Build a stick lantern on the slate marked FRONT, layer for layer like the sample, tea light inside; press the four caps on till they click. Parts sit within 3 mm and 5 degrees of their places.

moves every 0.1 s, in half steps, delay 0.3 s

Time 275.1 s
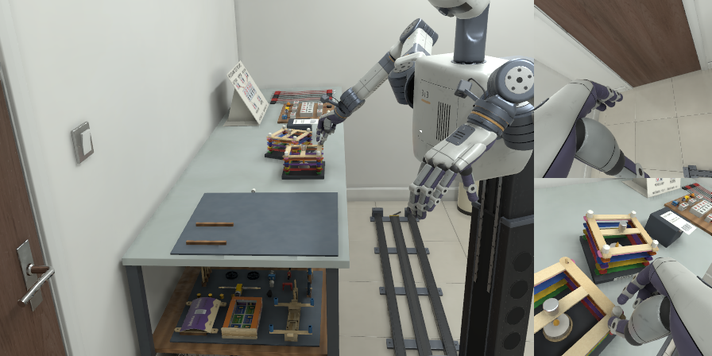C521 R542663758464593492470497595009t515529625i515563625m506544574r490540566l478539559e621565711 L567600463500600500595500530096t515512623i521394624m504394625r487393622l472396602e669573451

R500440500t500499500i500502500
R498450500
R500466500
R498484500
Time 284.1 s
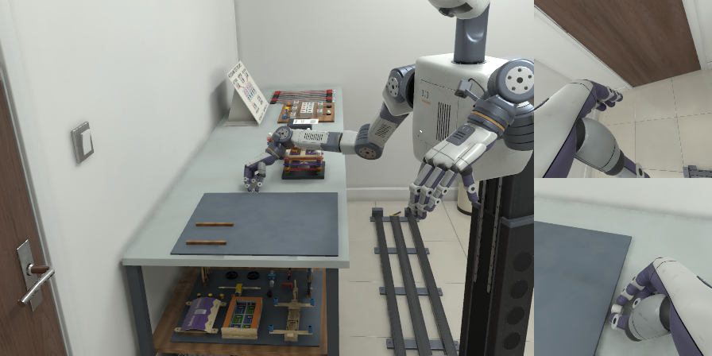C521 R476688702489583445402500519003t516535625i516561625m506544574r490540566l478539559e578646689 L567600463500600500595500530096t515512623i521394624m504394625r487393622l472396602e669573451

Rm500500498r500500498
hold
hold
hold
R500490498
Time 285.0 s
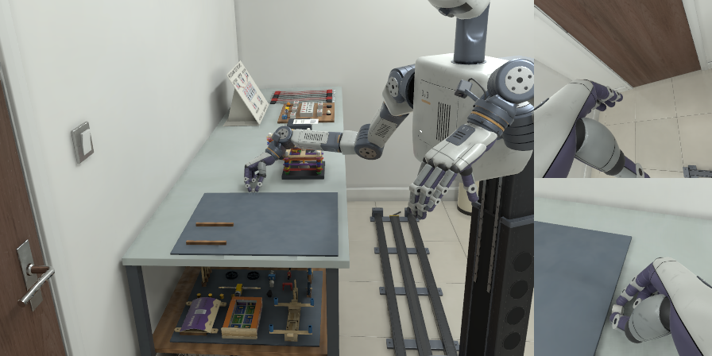C521 R476687702489583445402500519002t515535624i515560626m507544572r490540564l479539558e578646689 L567600463500600500595500530096t515512623i521394624m504394625r487393622l472396602e669573451

R497490485534498493500
R496490481538498494500
R496492481540498494500
R498492481540498494500
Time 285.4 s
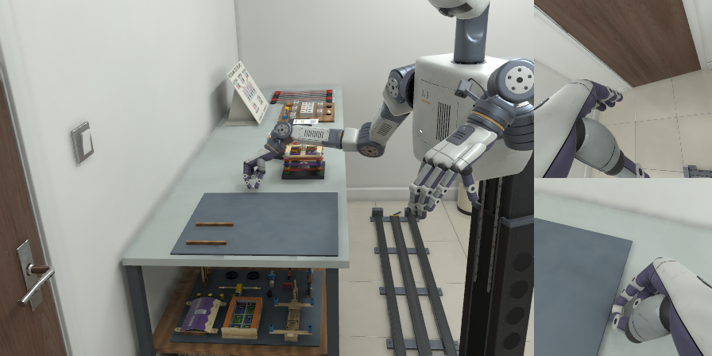C521 R476684701491589454402500519002t515535624i515560626m507544572r490540564l479539558e581645691 L567600463500600500595500530096t515512623i521394624m504394625r487393622l472396602e669573451

R498494481539498492500
R496494481539498492500
R494494478540498492500
R496496479540498494500
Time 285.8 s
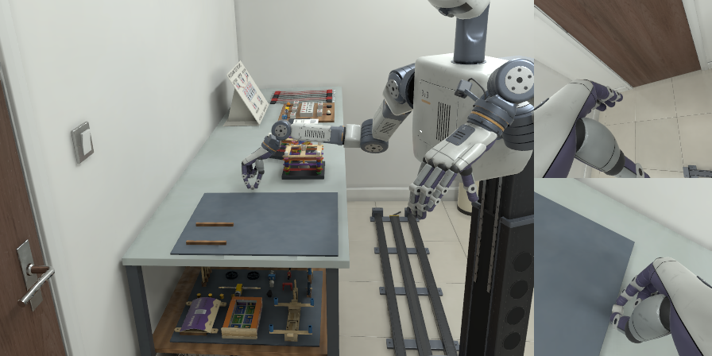C521 R475683698496598481402499517002t515535624i515560626m507544572r490540564l479539558e583642694 L567600463500600500595500530096t515512623i521394624m504394625r487393622l472396602e669573451

R496498481540498494500
R498502481540498494500
R496504481540498494500
R498508481540498494500
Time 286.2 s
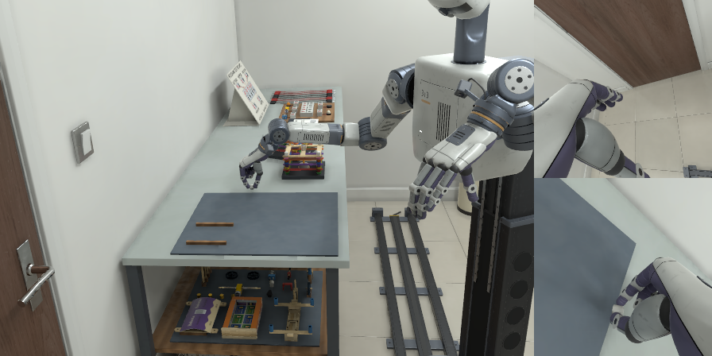C521 R474682695501600508401500516002t515535624i515560626m507544572r490540564l479539558e580641695 L567600463500600500595500530096t515512623i521394624m504394625r487393622l472396602e669573451

R496508481540498494500
R498510479540498494500
R498510479540498494500
R498510481540498494500
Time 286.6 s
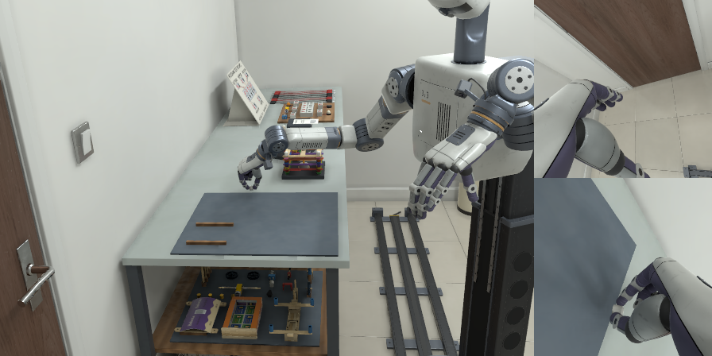C521 R474682693505593537401499515002t515535624i515560626m507544572r490540564l479539558e576641694 L567600463500600500595500530096t515512623i521394624m504394625r487393622l472396602e669573451

R497510483540498494500
R497512483538498494500
R497512483536500493500
R499510487528500496500
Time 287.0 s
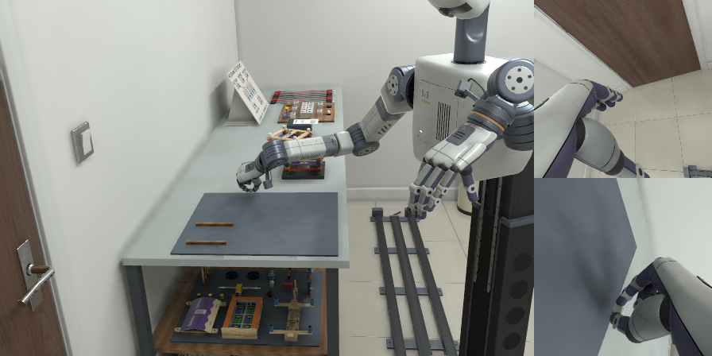C521 R474683690507579561401499513002t515535624i515560626m507544572r490540564l479539558e571644689 L567600463500600500595500530096t515512623i521394624m504394625r487393622l472396602e669573451

R500508492515500497500
R500510498506500499500
R500512500t501502500i500499499l500500499
R500510500t500501500i500499500l500500499
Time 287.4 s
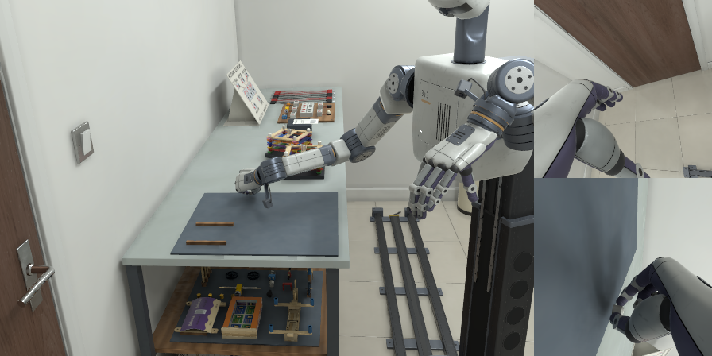C521 R473685687510561579401500512002t515535624i515560626m507544572r490540564l479539558e566647684 L567600463500600500595500530096t515512623i521394624m504394625r487393622l472396602e669573451

Rt500499500i500501500l500500501
Rt500497500i500503500l500500501
Rt500495500i500505500
Rt500493500i499506500m500500501r500500501
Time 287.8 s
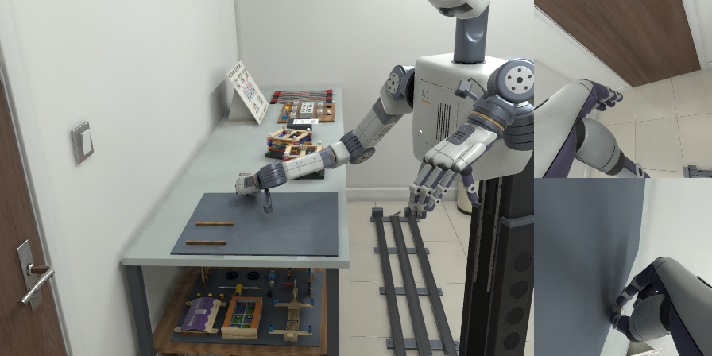C521 R473687687510559580401500513002t515535624i515561626m507544572r490540564l479539558e566647683 L567600463500600500595500530096t515512623i521394624m504394625r487393622l472396602e669573451

Rt500495500m500500502l500500501
Ri499502500r500500502
hold
hold
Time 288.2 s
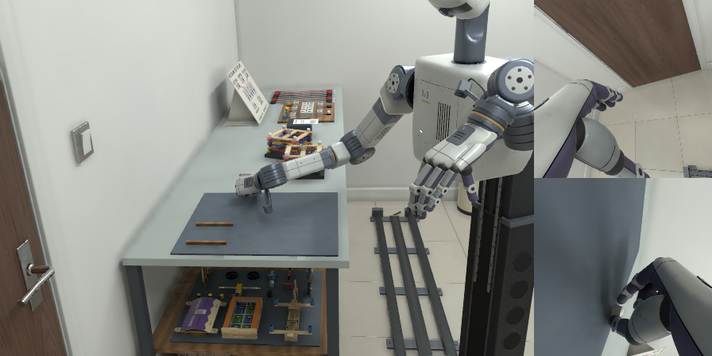C521 R473687687510559580401500512009t515530624i515565626m507544572r490540564l479539558e566647683 L567600463500600500595500530096t515512623i521394624m504394625r487393622l472396602e669573451

R500500502494500501500
R500498502487498501500
R501496504477498503500
R501496504468500506500
R501494506462500506500e521484529
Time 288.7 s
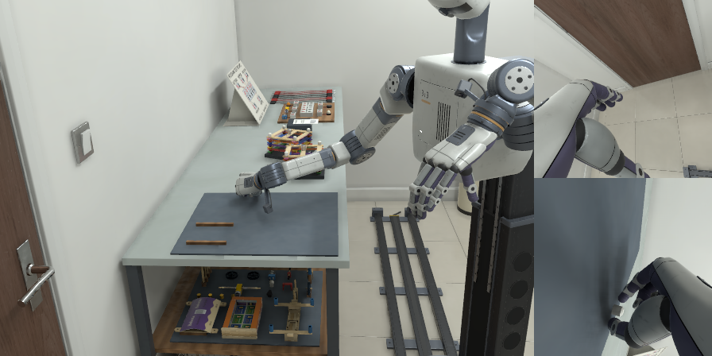C521 R473687687510560579401500512013t515528624i515567626m507544574r490540566l478539559e566647683 L567600463500600500595500530096t515512623i521394624m504394625r487393622l472396602e669573451

R500494508460500506500
R500494508460500506500
R500494508460500508500
R500496508460500508500
